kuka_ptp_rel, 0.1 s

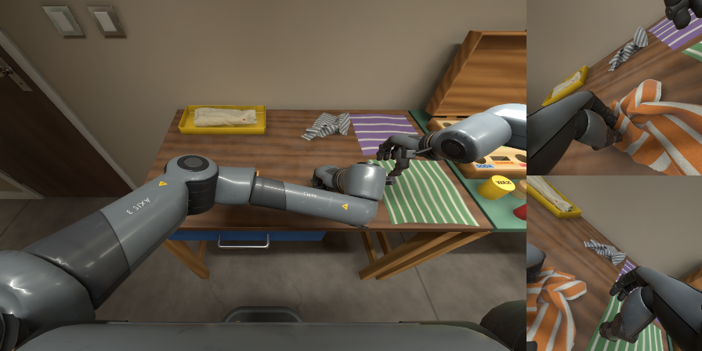R joints 106 107 -125 111 -99 32 -151, 512 -362 972, 1 -1 -100, 100 1 1, 50, tips 17 14 124, 27 79 125, 6 80 124, -16 80 121. L joints 72 -1 -86 81 35 -96 117, 485 -199 880, 1 0 -100, -95 -31 -1, 0, tips 16 -41 124, 24 -54 125, 6 -50 126, -13 -48 121. Torso joints 669. Base. Head 0 52. Camera 125 0 1416, 62 0 -79, 0 -100 0

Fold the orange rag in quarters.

R: GRIP(49.9)
L: PTP_REL {A1 0.02, A2 0.02, A3 0.05, A4 0.07, A5 0.01, A6 -0.07, A7 0.00}
L: GRIP(0.5)
